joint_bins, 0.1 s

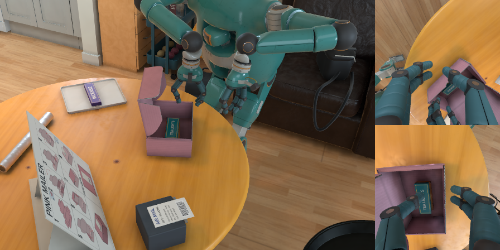R joints 125 22 -88 77 -78 80 133, 478 109 120, 1 -1 -100, -60 80 -1, 51, tips 0 -35 145, 12 33 146, -12 34 146. L joints 112 93 -83 122 -87 74 45, 472 285 160, 20 -3 -98, 96 -18 21, 19, tips 0 18 145, 12 -17 147, -12 -17 147. Torso joints 401. Base. Camera 1496 880 970, -64 -48 -60, -63 78 4

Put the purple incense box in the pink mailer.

128 143 128 154 126 125 139 105 128 128 128 128 128 128 128 128 128 128 128 128 128 128 128 128 37 128 128 128 128 128 128 128 128 128 128 128 128 128
